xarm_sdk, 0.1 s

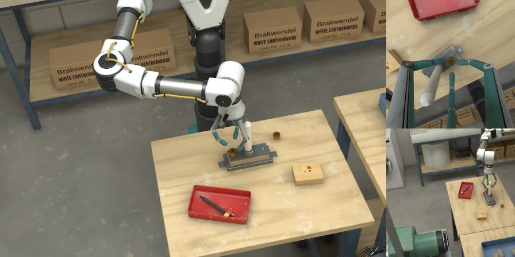R 500 -59 102, 0 0 -100, -93 -37 0, 41, tips 0 -30 199, 19 15 198, -20 17 199. Camera 1693 -391 1519, -67 12 -73, 26 96 -8
arm.set_servo_cartesian([500.3, -58.5, 102.0, -179.8, -0.2, -68.4])
arm.set_gripper_position(199)
arm.move_thumb(0.0, -29.5, 198.5)
arm.move_index(19.3, 15.5, 198.2)
arm.move_middle(-20.3, 16.8, 198.6)

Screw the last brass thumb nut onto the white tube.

arm.set_servo_cartesian([500.2, -58.5, 161.2, -179.7, -0.2, -64.7])
arm.set_gripper_position(238)
arm.move_thumb(0.0, -30.9, 199.2)
arm.move_index(25.8, 16.9, 198.9)
arm.move_middle(-26.2, 16.7, 199.2)
